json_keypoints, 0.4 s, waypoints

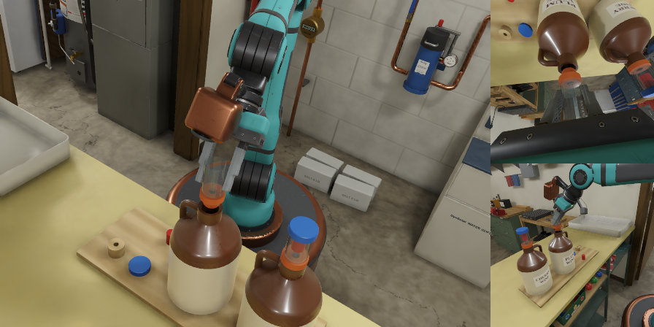R 643 -37 1096, 64 -11 -77, 17 99 0, 36. Camera 1217 45 1591, -79 -5 -61, -17 98 14
{"arm": {"points": [566.7, -24.5, 1187.8, 638.2, -65.0, 1095.9, 647.6, -9.3, 1096.1]}}

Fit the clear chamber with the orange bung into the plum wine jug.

{"arm": {"points": [568.4, -23.6, 1163.0, 640.2, -62.7, 1071.6, 648.7, -12.8, 1070.9]}}
